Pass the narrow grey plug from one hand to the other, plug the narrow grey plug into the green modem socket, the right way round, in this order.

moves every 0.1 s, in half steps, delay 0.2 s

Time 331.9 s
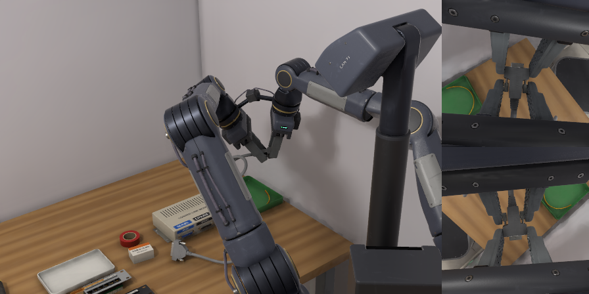C527 R528685603480597516503484599032e598640542 L523688603559580506498508400029e483626523

hold
hold
hold
hold
R502498497500500500520
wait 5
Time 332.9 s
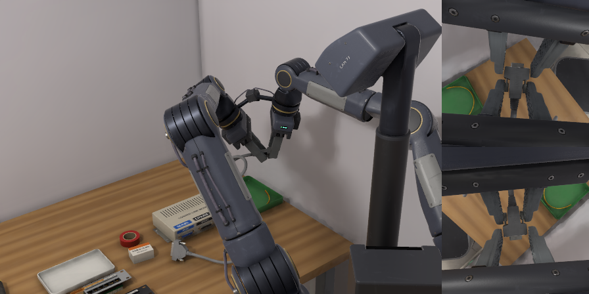C527 R528685603480597516503484599050e598640542 L523688603560580506498508400029e483626523

R505486497
R509466492
R516444482
R526426470
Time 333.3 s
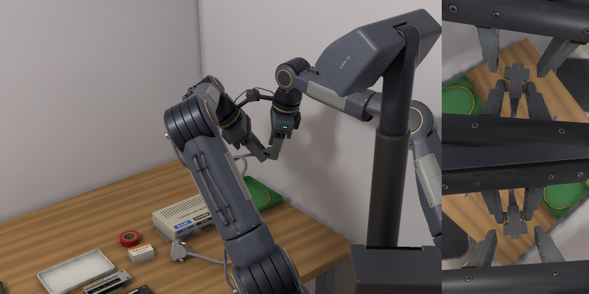C527 R529683603480597516503484599052e598639541 L523688603560580506498508400029e483626523

R537422453 L502496501500494500500
R548428436 L497494510500480500500
R556432425 L492492519497466500500
R556436422 L487490526497456500500
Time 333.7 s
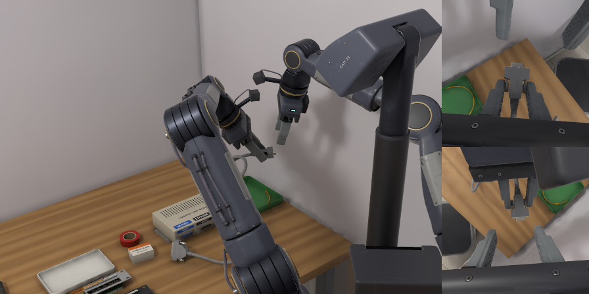C527 R535667595480597517503484599052e606630534 L523687604559580508502508400029e483625522

R553442425 L485492532497450500500
R549446431 L484490533497446500500
R545450436e545478462 L481490534496444499500
R539456444e539484467 L483490532497446498500
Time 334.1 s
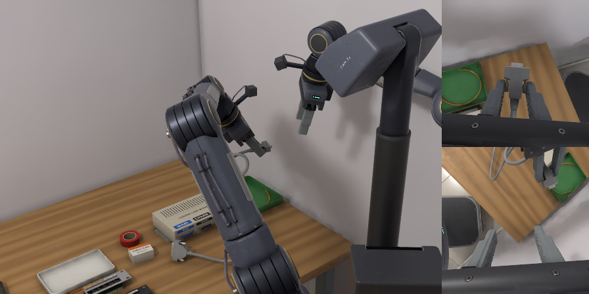C527 R547654579480596517503483599052e618622522 L520686611554580526536506407029e484623518

R533466455e528488471 L483488532498446499500
R527472463 L481490531497444500500
R518480474 L479490530496446499500
R510490487 L479490530496446499500
